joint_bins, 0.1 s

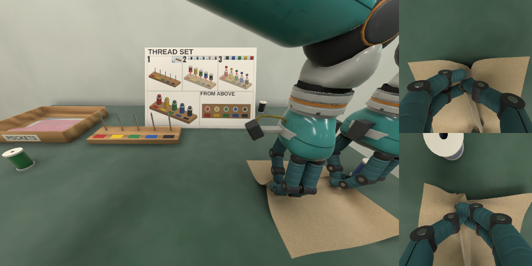R joints 67 72 -74 112 80 -73 -134, 399 -277 32, -2 1 -100, -98 -18 1, 0, tips 0 -5 146, 12 -4 145, -12 4 148. L joints 100 8 -93 77 -86 69 87, 371 -139 43, -2 -1 -100, 100 -3 -2, 0, tips 0 4 142, 12 -6 145, -12 -7 145. Torso joints 482. Base. Head 3 32. Camera 198 5 259, 85 5 -53, 5 -100 0

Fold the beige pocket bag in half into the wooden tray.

129 128 128 129 129 127 128 0 128 128 128 128 128 128 128 128 128 128 128 128 128 128 128 129 0 128 128 128 128 128 128 128 128 128 128 128 128 128 128 128
